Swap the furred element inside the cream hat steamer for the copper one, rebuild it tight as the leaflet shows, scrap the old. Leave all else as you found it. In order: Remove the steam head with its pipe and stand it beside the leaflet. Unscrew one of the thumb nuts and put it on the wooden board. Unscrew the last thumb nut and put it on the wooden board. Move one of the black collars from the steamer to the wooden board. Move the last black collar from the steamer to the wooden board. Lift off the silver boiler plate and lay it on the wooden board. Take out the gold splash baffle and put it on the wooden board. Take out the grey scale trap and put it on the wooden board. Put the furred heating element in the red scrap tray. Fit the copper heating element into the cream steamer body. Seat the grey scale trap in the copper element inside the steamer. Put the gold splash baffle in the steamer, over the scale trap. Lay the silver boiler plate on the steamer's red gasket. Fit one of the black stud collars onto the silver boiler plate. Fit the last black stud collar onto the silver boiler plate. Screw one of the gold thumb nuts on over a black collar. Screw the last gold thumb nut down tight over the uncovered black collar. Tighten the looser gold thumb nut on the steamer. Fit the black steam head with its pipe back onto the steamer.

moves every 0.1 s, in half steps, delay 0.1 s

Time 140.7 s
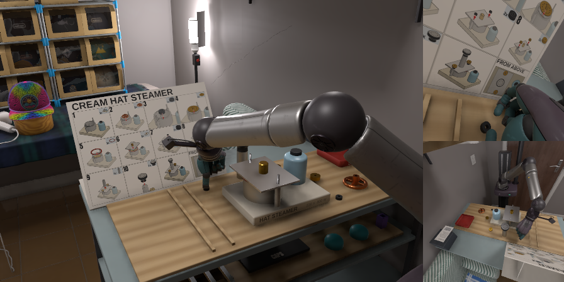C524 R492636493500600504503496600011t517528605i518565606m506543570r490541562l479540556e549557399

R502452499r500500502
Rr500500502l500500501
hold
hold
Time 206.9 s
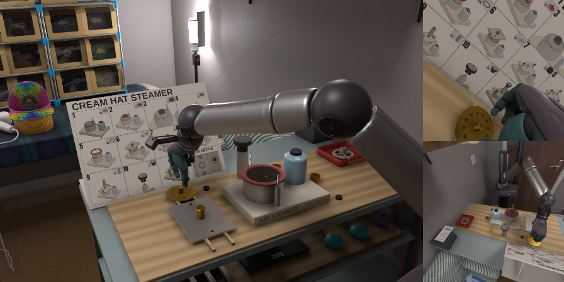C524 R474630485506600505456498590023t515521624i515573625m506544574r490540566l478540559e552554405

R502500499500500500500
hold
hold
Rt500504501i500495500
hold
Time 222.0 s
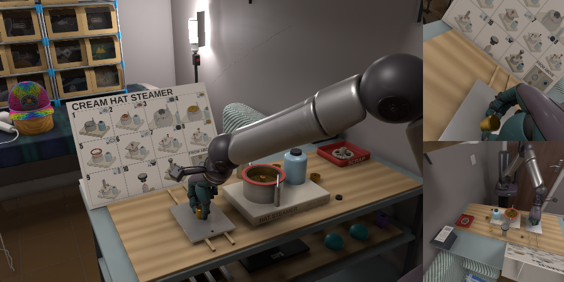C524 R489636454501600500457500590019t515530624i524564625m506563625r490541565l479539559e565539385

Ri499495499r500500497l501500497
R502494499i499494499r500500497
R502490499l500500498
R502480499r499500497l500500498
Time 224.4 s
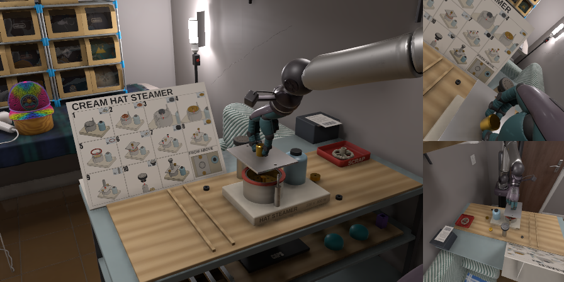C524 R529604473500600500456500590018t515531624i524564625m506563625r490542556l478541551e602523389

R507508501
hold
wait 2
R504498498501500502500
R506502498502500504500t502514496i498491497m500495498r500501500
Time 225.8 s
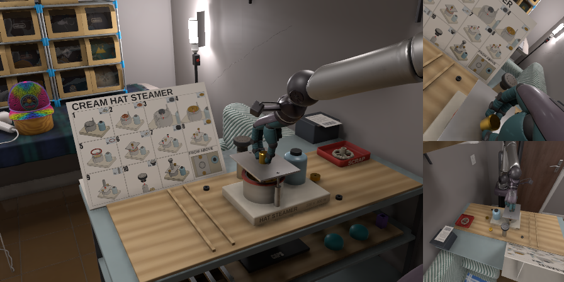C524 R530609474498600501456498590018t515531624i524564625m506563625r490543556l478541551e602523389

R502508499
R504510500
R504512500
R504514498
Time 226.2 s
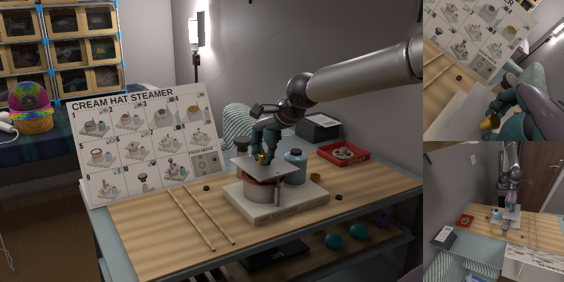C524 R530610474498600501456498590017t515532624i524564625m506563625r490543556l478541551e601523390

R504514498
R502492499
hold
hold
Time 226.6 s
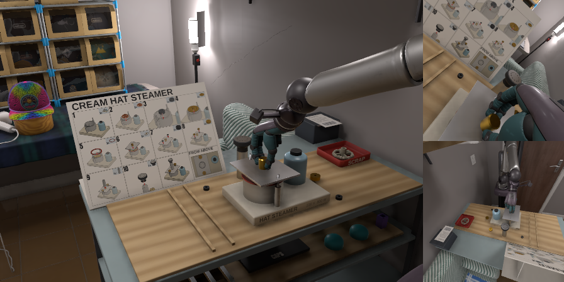C524 R530612474499600501456499590018t515532624i524565625m506563625r490543556l478541551e600524390

hold
hold
hold
R506498498503502501500
R506502498504502505500
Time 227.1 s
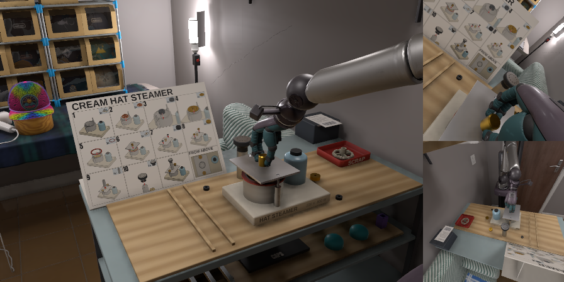C524 R530611474498600501456498590018t515532624i524564625m506563625r490543556l478541551e601523390

R505506496505500507500
R503508497
R504510498
R504510498
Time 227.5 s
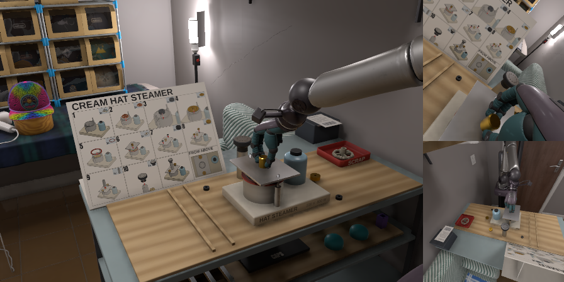C524 R530612474496600503456495590018t515532624i524564625m506563625r490543556l478541551e601523389

R504510498
R504510498
R504510498
R502510499
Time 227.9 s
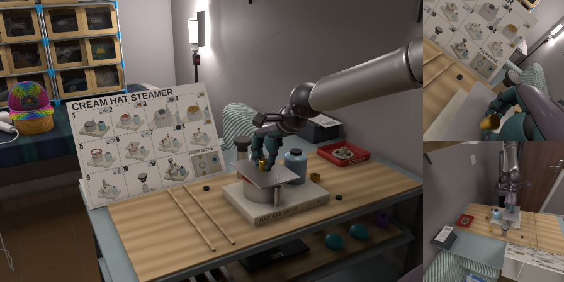C524 R531614473496600504456495590018t515532624i524564625m506563625r490543556l478541551e600524389

R502508499
hold
hold
hold
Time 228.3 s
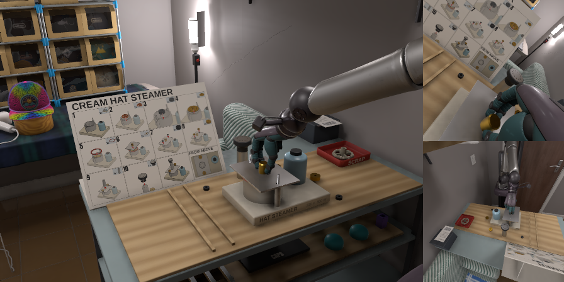C524 R531616473496600504456495590019t515531624i524565625m506564625r490543556l478541551e599524390

Rt501507498i499495498m500498499
Rt500499500i500499500m500499500
Rt500498500i500502500m500502500
Rt500496500i500504500m500504500
R504500498t500493500i500507500m500507500r500499502l500499501
Ri500506500m500507500r500500504l501497503
Ri500502500m500504500r500499504l501498505
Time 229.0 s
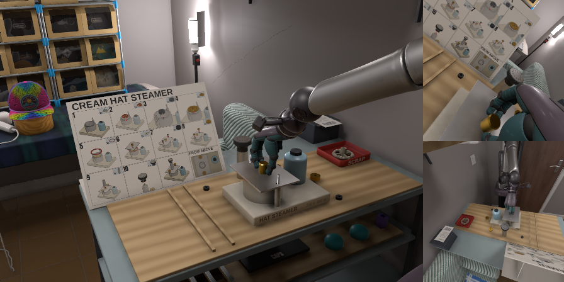C524 R531616473496600503456495590029t515525624i524570625m506569625r490542557l478541551e599524390

Rr500497504
R502488499r500497504
R502470499r500499504l500501503
R502456499r500501503l500500504
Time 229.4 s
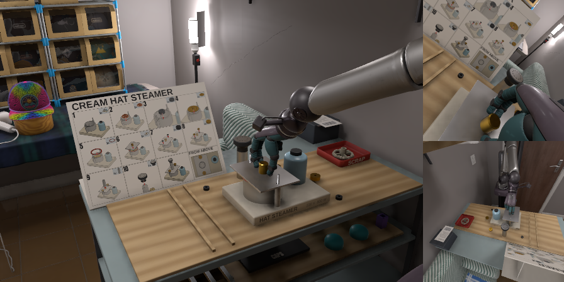C524 R531615473496600503456495590034t515523624i524571625m506571625r490540562l479539556e599524390

R504450500r500500502l500500502
R504458500r500500502l500500501
R503472501l501500501
R502488499
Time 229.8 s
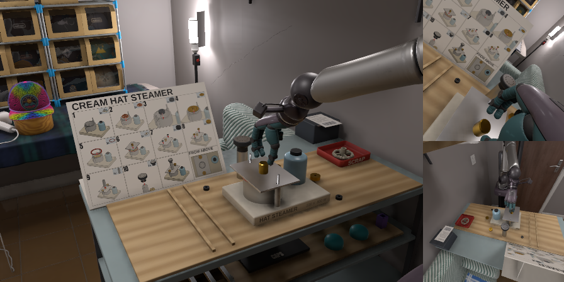C524 R531608473495600504456495590034t515523624i524571625m506571625r490540566l478539559e603523389

hold
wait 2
Rt500496501i499505501m500496498
Rt500486502i497517502m499483487
Rt500474501i495528501m499474469
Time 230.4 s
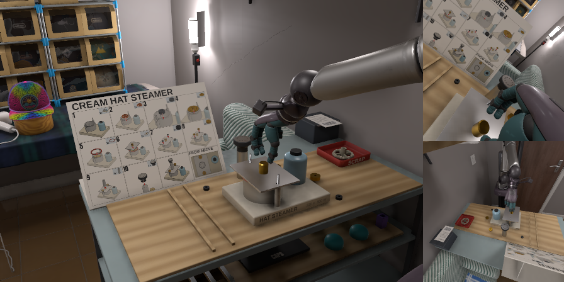C524 R531607473496600503456495590034t515522624i524572625m506571625r490540566l479539560e604523389

Rt501471498i495528498m500477460
Rt501478497i494518496m501489468
Rm501498480
Rm501500491
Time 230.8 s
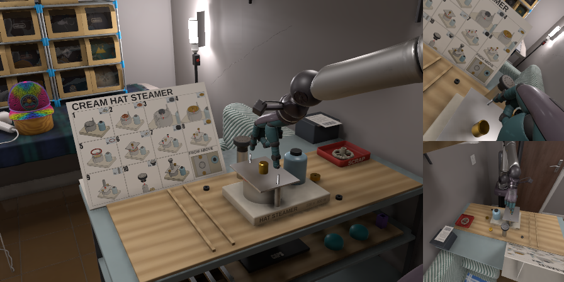C524 R531607473496600504456495590066t515492624i518603625m506543584r490540566l479539560e604523389

Rm500500495
R500496500500502500500t499505501i499495501
R482490510500514500500t500515501i500488501
R459486522500524500500t500516500i500488501
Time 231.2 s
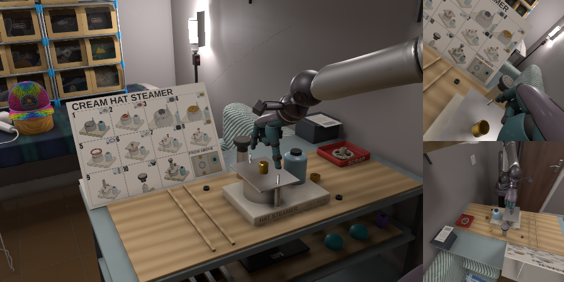C524 R530607473496600503456495590069t515489623i515602625m506543575r490540566l479539560e604523389

R427496538499532498500t500513496i500493499
R403510548501534497500t500510490i500493490
R389530556501532497500t501511484i500491485
R386546558499530498500t501510486i501490483
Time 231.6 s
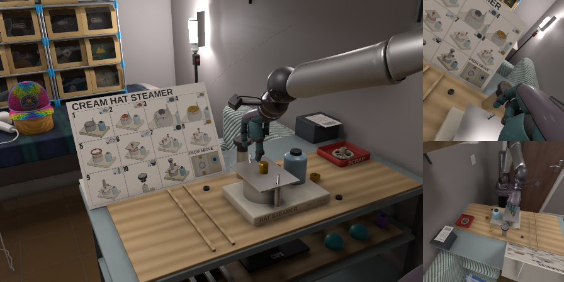C524 R520606479497600504471496596043t515508620i515588624m506543575r490540566l479539560e589527390

R391564555499528498500t501511491i501490490
R402578551500528500500t500510497i501489496
R421590538500526500500t499501500i500499499
R441594530500524500500t500502499i501497499m500500498r500500498l500500498
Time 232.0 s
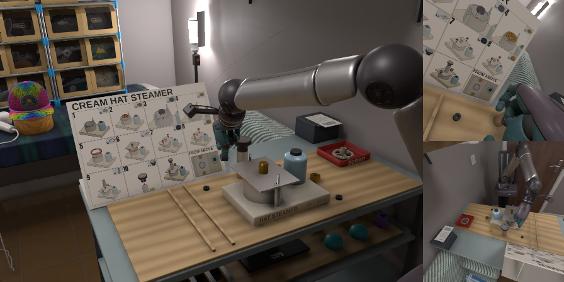C524 R501616489500600503489497599023t517521607i516574608m506543575r490540566l479539560e565540397

R464584518500520500500i500497500m500500499r500500499l500499500
R482568510500516500500t501502499r500500501l500499500
R495540504t500503500m500500501r500500501l500500501
Rt500502500i500498499
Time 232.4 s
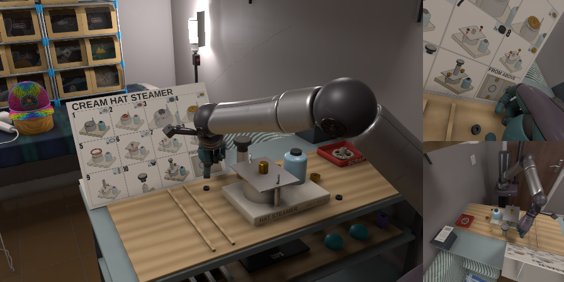C524 R493631493501600503501497600019t517523606i517570608m506543573r490540565l479539559e552553401

Ri500499500
R502500499i500497499
Rt500499500i500500501
Rt500500501i500501500
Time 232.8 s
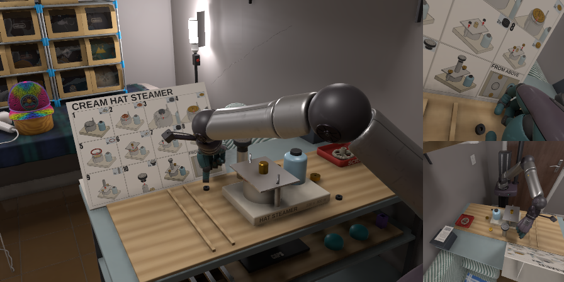C524 R492634493500600503503497600016t517525606i517567607m506543574r490540566l478539560e551555402

Ri500501500
R504500498
R504514498
R504530498
R504544498
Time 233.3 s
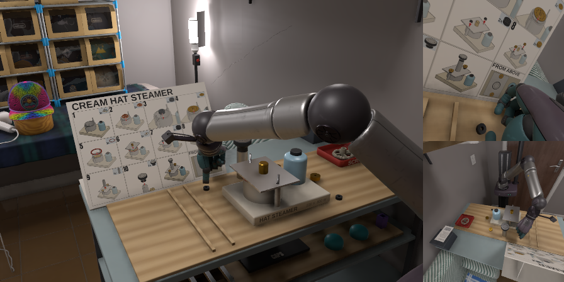C524 R492635493500600503503497600016t517525607i517568608m506543574r490540566l478539560e551555402

R502548499
R502544499
R504536500
R504520500
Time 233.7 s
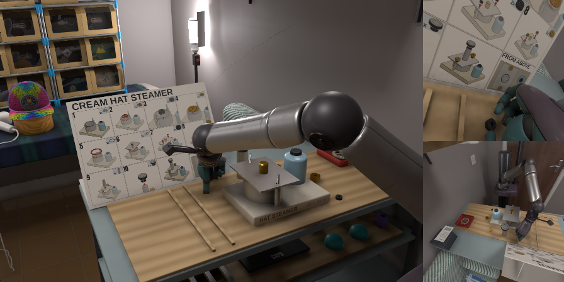C524 R492643493501600503503497600016t517525607i517568608m506543574r490540566l478539560e549558402

hold
hold
Rt501505500i501495500
hold
hold
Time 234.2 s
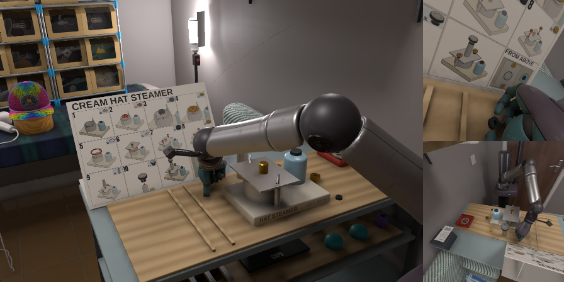C524 R492645493500600503503497600015t517525606i517568608m506543574r490540566l478539560e548559402

Ri500495500
Ri500495500
Rt500503500i500495500
Rt500504500i500495500
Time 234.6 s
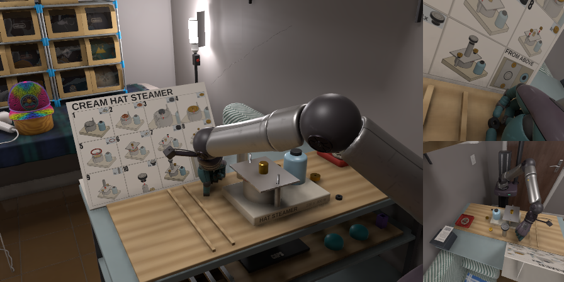C524 R492645493500600503503497600008t517529607i518561608m506543574r490540566l478539560e548559402

Rt500504500i500495500
Rt500501499i500499499
Rt501503498i501497498m500500498r500500498l500500498
Rt501504497i501496497m500500497r500500497l501500497
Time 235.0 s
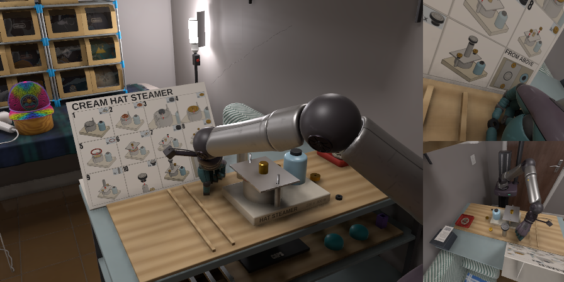C524 R492645493500600503503497600006t517530607i518559608m506543574r490540566l478539560e548559402

R502496499t501505498i501495498m500500497
R502492499m500500497r500500497l501501497
R502486499m500500497r500500497
R502476499m500500497l501500498
